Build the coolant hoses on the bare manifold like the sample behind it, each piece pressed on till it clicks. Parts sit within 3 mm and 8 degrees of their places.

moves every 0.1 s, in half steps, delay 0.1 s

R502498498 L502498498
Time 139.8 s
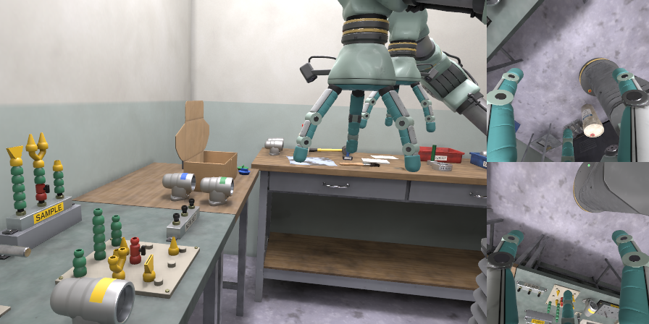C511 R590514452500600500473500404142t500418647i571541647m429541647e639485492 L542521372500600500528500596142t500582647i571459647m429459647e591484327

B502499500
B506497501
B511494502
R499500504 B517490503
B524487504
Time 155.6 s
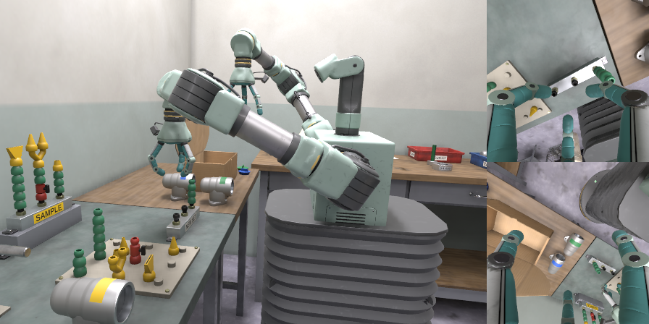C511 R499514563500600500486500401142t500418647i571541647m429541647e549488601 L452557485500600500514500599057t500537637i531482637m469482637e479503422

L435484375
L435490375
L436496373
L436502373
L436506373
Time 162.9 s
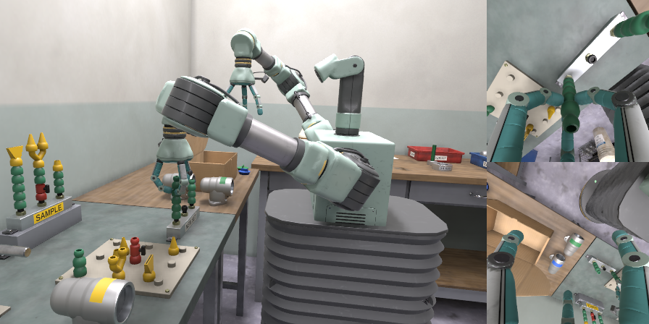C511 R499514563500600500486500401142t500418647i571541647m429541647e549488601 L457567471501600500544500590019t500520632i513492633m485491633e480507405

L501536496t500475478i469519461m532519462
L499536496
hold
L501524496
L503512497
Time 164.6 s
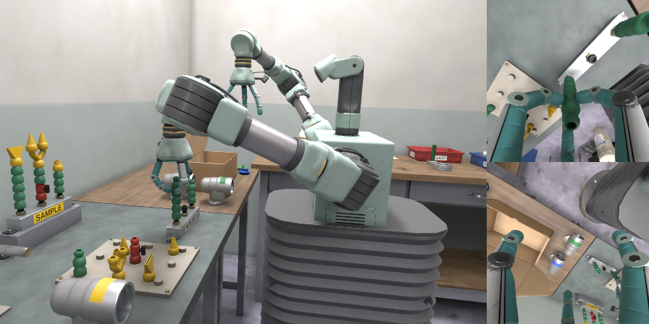C511 R499514563500600500486500401142t500418647i571541647m429541647e549488601 L457566471501600499544500590022t500523633i514492634m484491633e480506405

L494410470500506500500t500510499i512493499m490494499
L485438446500510500500t500512504i516491504m486492504
L473482416500516500500t500509504
L468518395500520500500
L466546384500524500500t500501501
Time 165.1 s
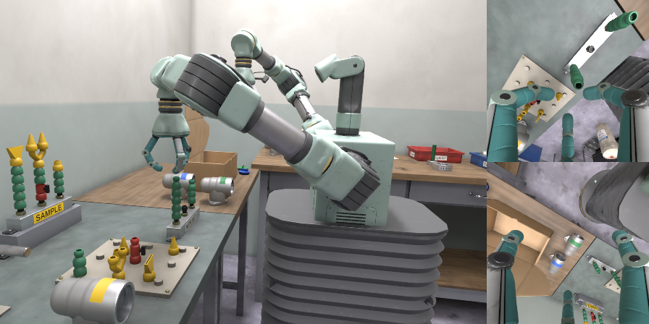C511 R499514563500600500486500401142t500418647i571541647m429541647e549488601 L455551464501600500548500588051t500534635i528484636m472483636e486498401

L467562382500524502500
L467574388500524502500
L470580393500524502500
L471584399500524502500
L475582408500520502500
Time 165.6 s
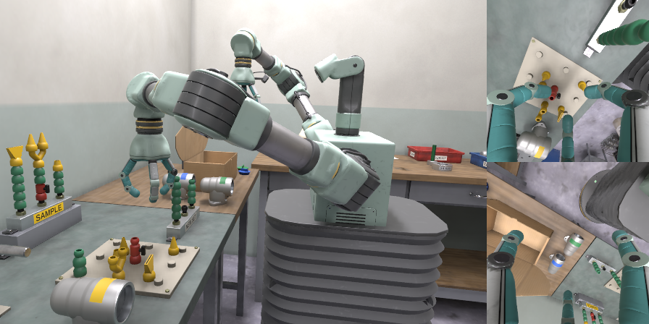C511 R499514563500600500486500401142t500418647i571541647m429541647e549488601 L448563441500600500562500578055t500535636i531482637m469482637e489507384

L479570428500514500500
L487556448500508500500
L492532472
hold
hold
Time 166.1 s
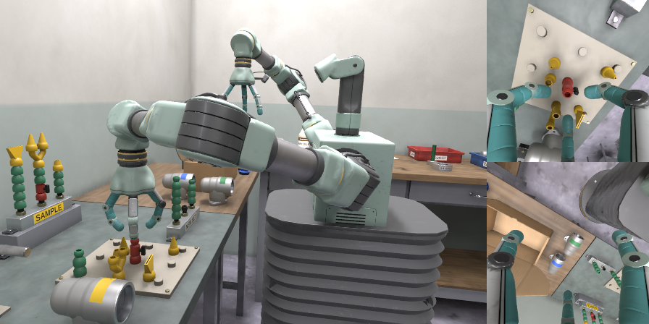C511 R499514563500600500486500401142t500418647i571541647m429541647e549488601 L443577427500600500570500572055t500535636i531482637m469482637e491515375

hold
hold
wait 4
L503498503
hold
hold
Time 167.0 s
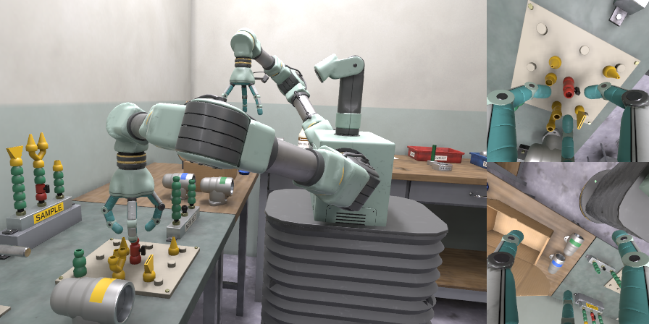C511 R499514563500600500486500401142t500418647i571541647m429541647e549488601 L443578427500600500570500572055t500535636i531482637m469482637e491516375

hold
hold
L502516500500502500500t500493497i496503496m504503496
L502536500
L504552501t500495497i496502496m504502496
L504552501500502500500t500500498i496502498m504502498
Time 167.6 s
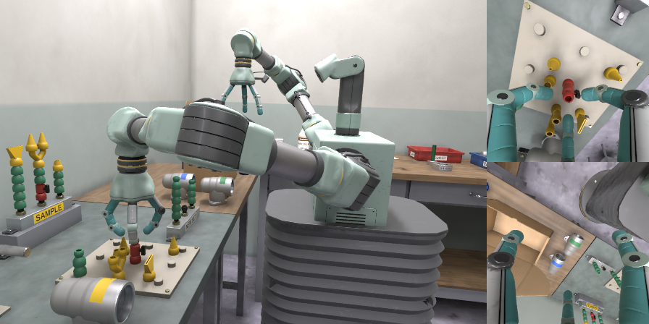C511 R499514563500600500486500401142t500418647i571541647m429541647e549488601 L443581427500600500570500571046t500529633i528484634m472484634e491517375

L502540500t500501499
L502526498i495502500m504503500
Lt500498500i496502500m504502500
Li496502500m504502500
Lt500497500i496503500m504502500
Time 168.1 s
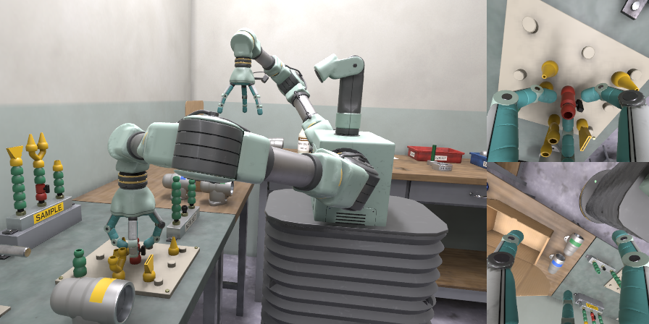C511 R499514563500600500486500401142t500418647i571541647m429541647e549488601 L444588427500600500571500570038t500529632i522487633m477487632e490521374

L502500500t500495500i496503500m504502500
L502498500i496503500m504502500
Lt500496500i496502500m504503500
Lt500496500i496502500m504503500
L502494500t500496500i496502500m504503500
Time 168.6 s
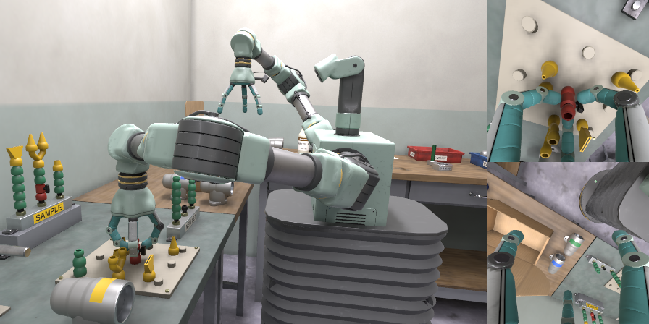C511 R499514563500600500486500401142t500418647i571541647m429541647e549488601 L444589427500600500571500570026t500523632i517490633m483490633e490521374

L502478500t500496500i496502500m504502500
L502452500t500496500i495503500m504502500
L503416503t500501500i499500499m501500499
L504388509t500491494i486508489m514508489
L509370525t500481485i475514474m525514474
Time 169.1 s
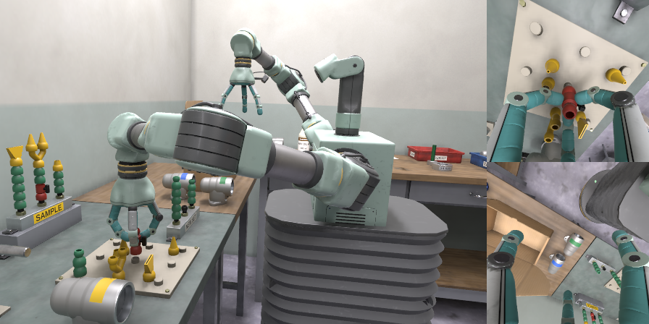C511 R499514563500600500486500401142t500418647i571541647m429541647e549488601 L444581427500600500571500570019t500520633i514492633m486492633e490518375

L515366544t500474479i470518463m531517464
L521372564i470518464
L525382581
L530396597
L533408610t500476480
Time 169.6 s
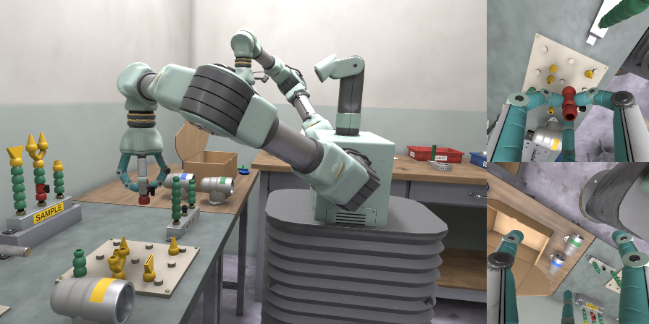C511 R499514563500600500486500401142t500418647i571541647m429541647e549488601 L446555438500600500571500570016t500518631i512492632m486493632e492504383

L535422618
L538438625
L539456631
L540476634
L540502634
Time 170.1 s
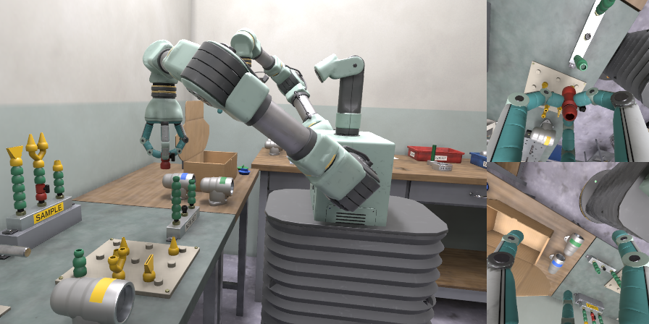C511 R499514563500600500486500401142t500418647i571541647m429541647e549488601 L453541463500600499571500570016t500518631i512492632m486493632e489493401

L539530628
L534566608
L527596584
L517618553
L510626527
